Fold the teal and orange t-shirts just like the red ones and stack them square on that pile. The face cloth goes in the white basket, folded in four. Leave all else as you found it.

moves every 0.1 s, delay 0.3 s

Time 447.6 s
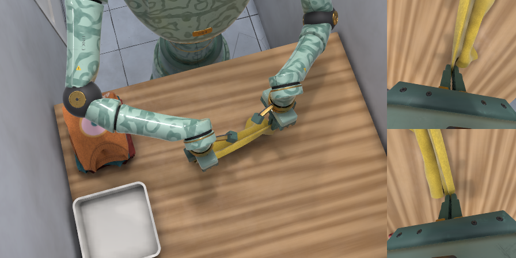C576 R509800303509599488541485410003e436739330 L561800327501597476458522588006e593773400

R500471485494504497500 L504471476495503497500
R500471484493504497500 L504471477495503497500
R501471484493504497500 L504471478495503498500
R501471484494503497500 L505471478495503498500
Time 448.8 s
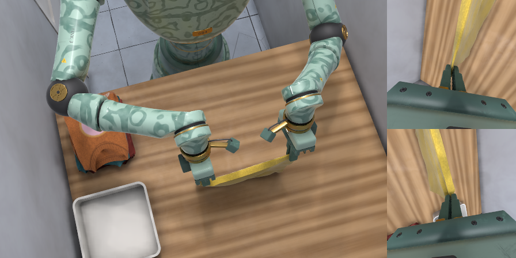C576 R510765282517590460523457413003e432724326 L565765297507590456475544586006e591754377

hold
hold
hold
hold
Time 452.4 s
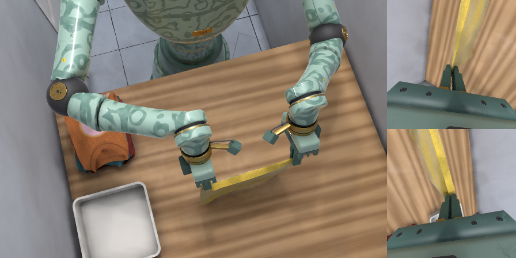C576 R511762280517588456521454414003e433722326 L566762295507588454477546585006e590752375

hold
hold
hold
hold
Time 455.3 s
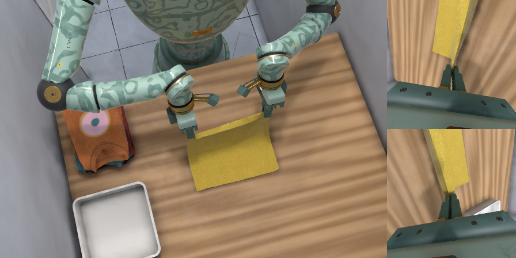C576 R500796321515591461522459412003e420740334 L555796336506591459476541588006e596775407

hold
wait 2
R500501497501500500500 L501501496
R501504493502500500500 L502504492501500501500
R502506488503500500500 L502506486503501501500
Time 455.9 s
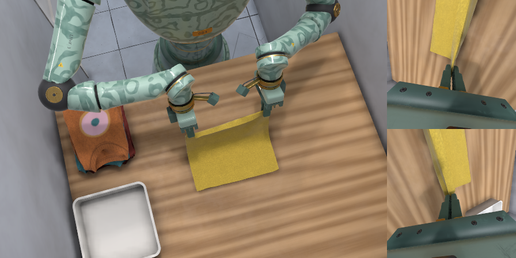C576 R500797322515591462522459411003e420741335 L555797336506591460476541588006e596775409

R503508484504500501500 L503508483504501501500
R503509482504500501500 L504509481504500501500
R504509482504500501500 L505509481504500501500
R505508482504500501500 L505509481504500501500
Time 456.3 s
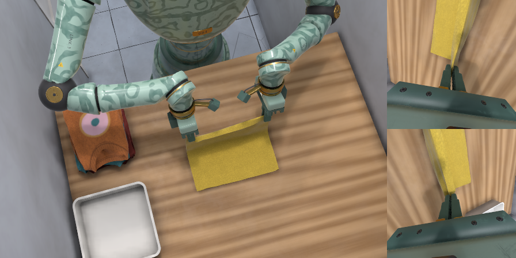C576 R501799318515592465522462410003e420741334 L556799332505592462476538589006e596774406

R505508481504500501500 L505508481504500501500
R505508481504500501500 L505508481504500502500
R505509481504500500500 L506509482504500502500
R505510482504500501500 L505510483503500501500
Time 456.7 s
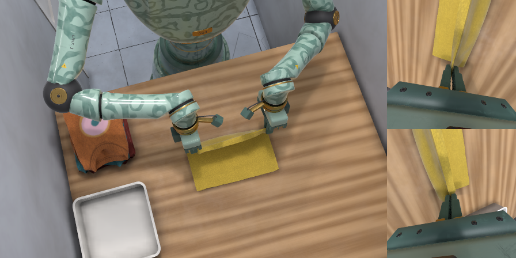C576 R502803311513594470523467408003e423741334 L557803325504594467475533591006e594773400

R504511483504500501500 L505511483504500501500
R504512484504500501500 L505513484504500501500
R504515485504500501500 L504514485504500501500
R504517486505500501500 L504516487504501501500
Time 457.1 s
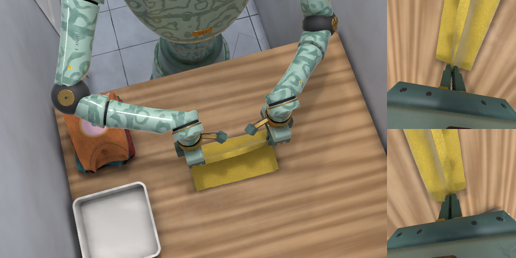C576 R504807302512596477524474406003e428742333 L559807316502596474475526593006e592770394

R503517488505500501500 L504516488504501501500
R503518489504500501500 L504518489504500501500
R502518491504500502500 L503518490504500501500
R501515493503500501500 L502516494503500501500
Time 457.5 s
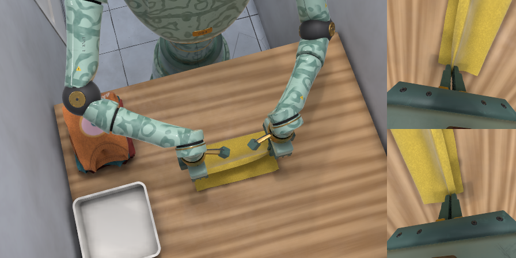C576 R506814296511598483524481405003e434744332 L561814310500598480475519595006e588768388

R501511495503500501500 L502511496502500501500
R500506498 L501506499
hold
hold
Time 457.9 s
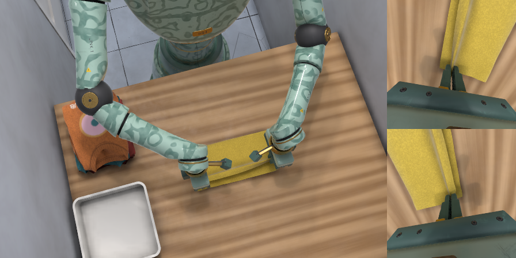C576 R507821292509599489524487404003e441746333 L562821306498599486475513596006e584765384

hold
R500501500 L500501499
R500503499500500500510 L500503498501500500505
R501503498500500500508 L501503496
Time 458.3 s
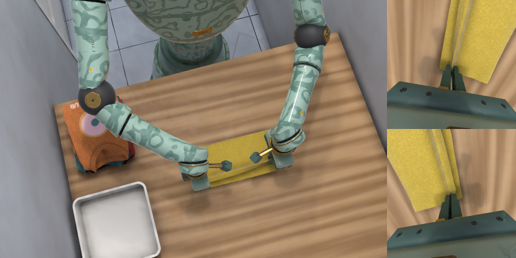C576 R507822292509599490525488404003e442747333 L562822306498599486475513596006e584765383

R501501496500500500515 L502501495500500500516
R502500493 L502500493
R503499491500500500510 L502499492500500500510
R503497492 L502497492
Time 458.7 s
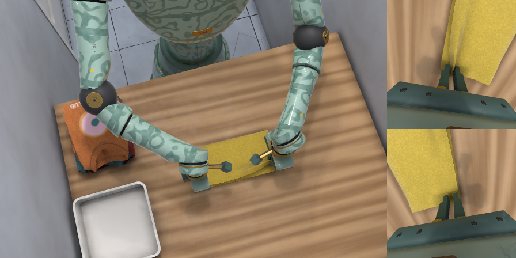C576 R507823291509599490525488404014e443747333 L563823304498599487475512596024e583764382

R502495494 L502494494
R500488496 L501488496
R500482498 L500482498
R500480499 L500481499
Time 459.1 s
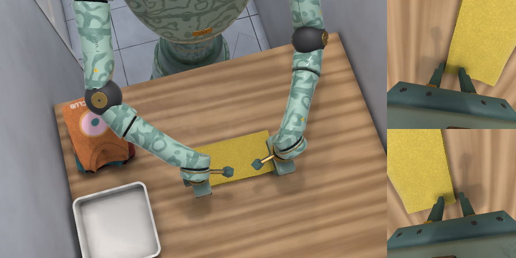C576 R508823288509599490525488404036e446747333 L564823301498599487475512596036e581762379

R500483500 L501484500
L501490500
R501496500
hold
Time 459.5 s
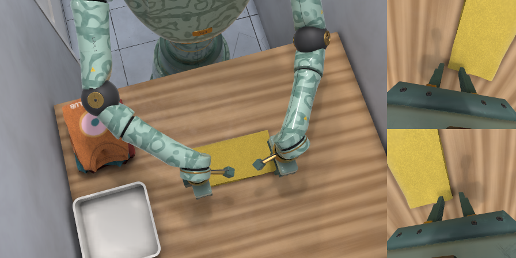C576 R508816287509599490524488404036e445744332 L564816300498599487475512596036e582761378

R500499500
R500500501 L500499501
R502499503500504500500 L501498501499499500500
R505497504500508500504 L504496502498499500500
R508496506501514499500 L507493502498499499500
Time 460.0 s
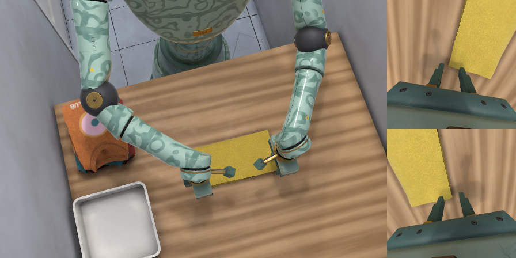C576 R509814287509599490525488404036e445743331 L564814300498599487475512596036e583760378

R511496508501518498503e506496498 L509491503497498499500
R512496509501520498500 L509490503497498499500
R512496509501520499503 L509491503497498500500
R511497509502519499500 L509491503497498500500
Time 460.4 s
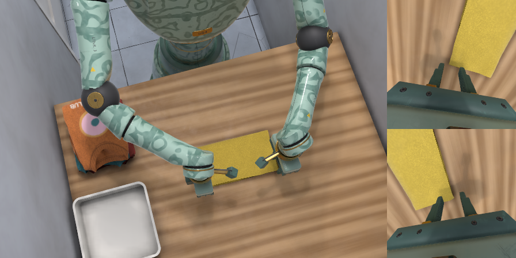C576 R510814288508599489514488402040e446743331 L565813301498599485474514596036e584761379

R511498509502519498503 L509491503497498500500
R511498509501520498500 L509491503497497499500
R511499509501520499500 L508492503498498499500
R511499509501519499500 L509493503498498500500
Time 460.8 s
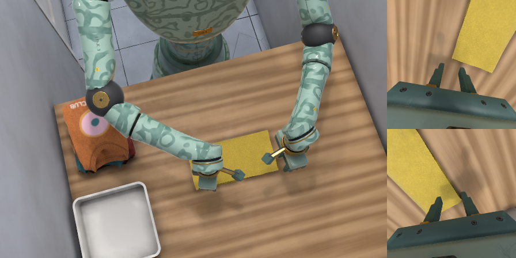C576 R515813292507599489485490402046e449742331 L569809302499598481471518594036e588762382

R510500509501519498504 L509493503497498500504
R511501510501520498500 L508493503497497500500
R510502510501520499500 L508492503497497500500
R510502510501520499500 L509492503498498500500
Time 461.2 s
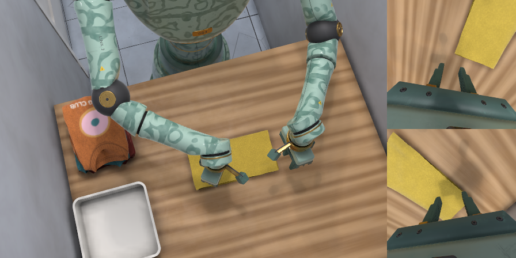C576 R520812295506599489458492410049e452742331 L573806303501597477468522592036e592763385

R510503510501519499503 L509493503498498500505
R510504510501519498500 L508494503497498500500
R510504510501520498500 L507494504497498500500
R509505510501520498500 L508494504497498500500
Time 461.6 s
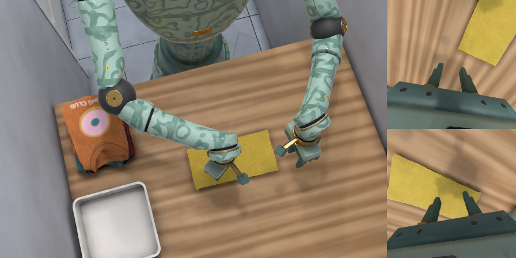C576 R524813299505599489434495425053e456743332 L577803304502596473465526590040e595763387

R509506510501519499503 L508493503498498500504
R510507510501519499500 L508494503498497500500
R509507509501519499500 L508495504497497500500
R507506508501516499500 L506496504
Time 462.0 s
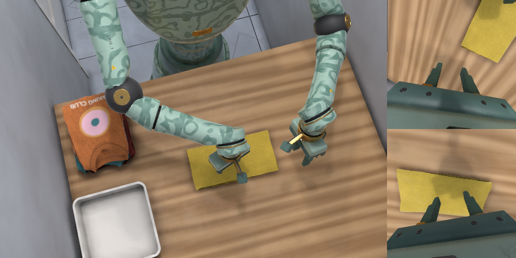C576 R528815303504599489415497447056e460744334 L580800305502595469462530588045e598763390

R505504506501512499500e505499502 L504497502499499499500
R503502504500506499500 L502498501
L501499500
hold
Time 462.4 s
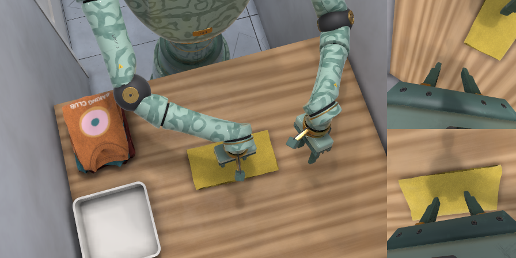C576 R532818306502599490405499469059e465746336 L583799306503594466459532585049e601764393

hold
R499503500501500500500
R498508501502500500500
R498510501503501500500
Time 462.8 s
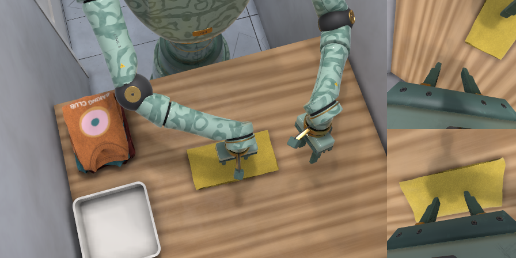C576 R533819307502599490403500476059e465746336 L584798306504594466459533585049e601763393

R498510501
R498509501502500501500
R499509502502500501500
R499505501
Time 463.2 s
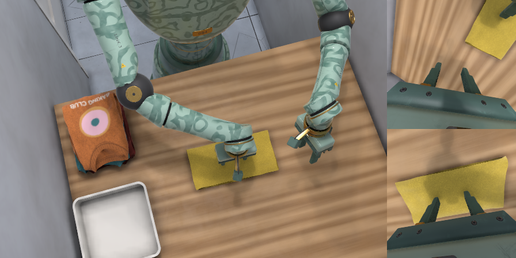C576 R532821307502600492403500477059e466747337 L584798306504594466459533585049e601763393

hold
hold
hold
R500501500
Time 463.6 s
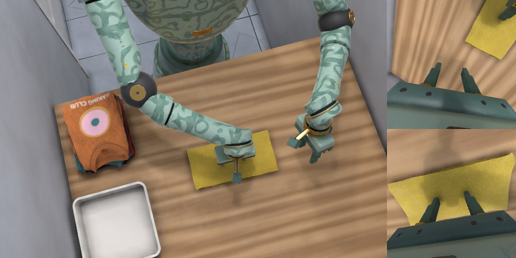C576 R532825308501600495403500477059e468748338 L584798306504594466459533585049e601763393

R500502500
R500503501
R500503501
R500504500
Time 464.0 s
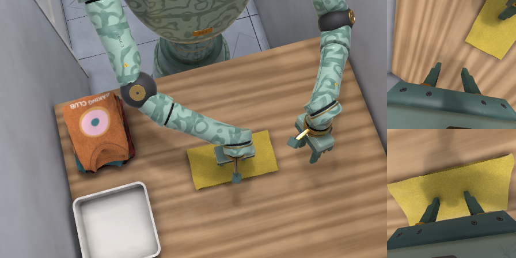C576 R532825307501600495403500477059e468748338 L584798306504594466459533585049e601763393

R500504500
R500503500
R500503500
hold
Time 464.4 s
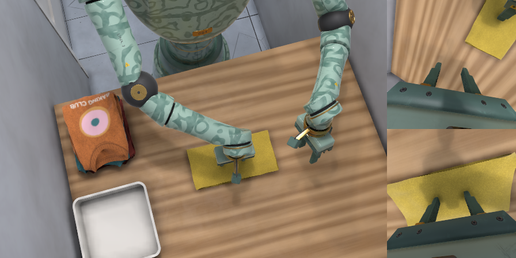C576 R532827307501600495403500477059e468749339 L584798306504594466459533585049e601763393

hold
hold
hold
R500503500500500500493
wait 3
R499503500500500500493
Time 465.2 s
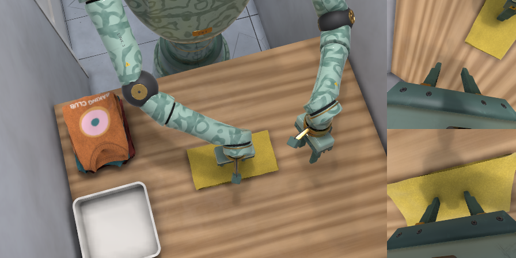C576 R532827307501600495403500477053e469749339 L584798306504594466459533585049e601763393

hold
hold
hold
R499503500500500500493
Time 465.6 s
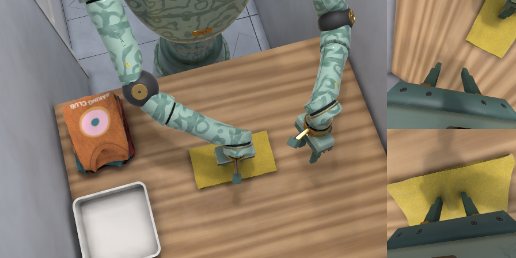C576 R532827307502600495403500477046e469749339 L584798306504594466459533585049e601763393

hold
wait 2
R499503500500500500492
hold
hold
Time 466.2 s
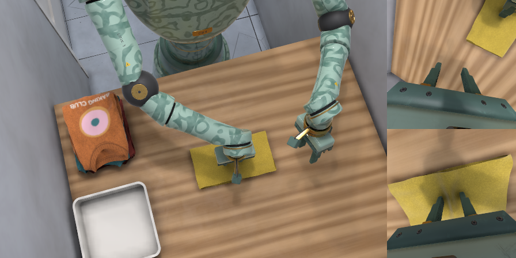C576 R532827307502600495403501477039e469749339 L584798306504594466459533585049e601763393

hold
R499503500500500501493
hold
hold
hold
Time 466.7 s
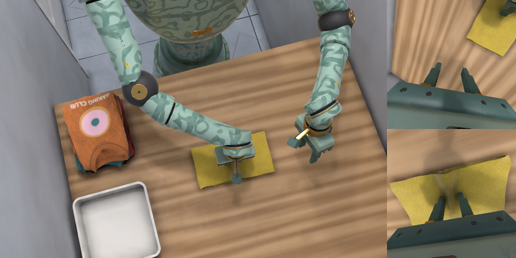C576 R532827307502600495403501477032e469749339 L584798306504594466459533585049e601763393

R498503500500501500492
hold
R498503500500500500500
hold
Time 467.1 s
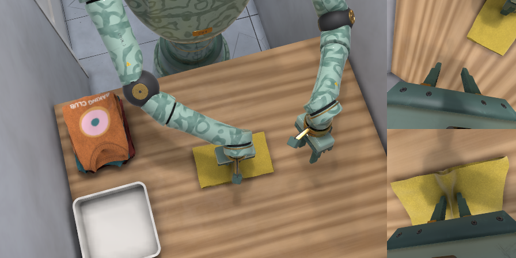C576 R532827307501600495403500477026e469749339 L584798306504594466459533585049e601763393

R499504500500500500492
hold
R498503501
R498503500500500501493 L500500500
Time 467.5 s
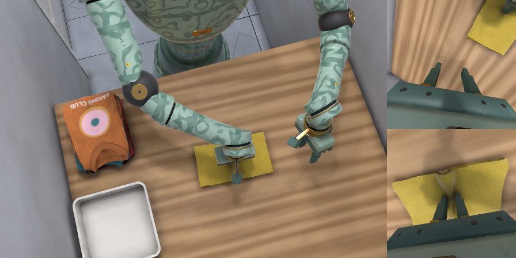C576 R532827307502600495403501477020e469749339 L584798306504594466459533585049e601763393

R498503500500500501493
hold
R498504500500500500495
R498504500500500500495
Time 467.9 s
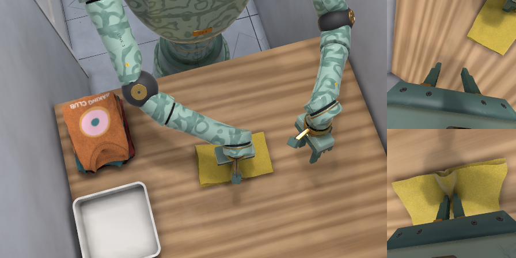C576 R532827307502600495403501477010e469749339 L584798306504594466459533585049e601763393

R498503500
hold
hold
hold
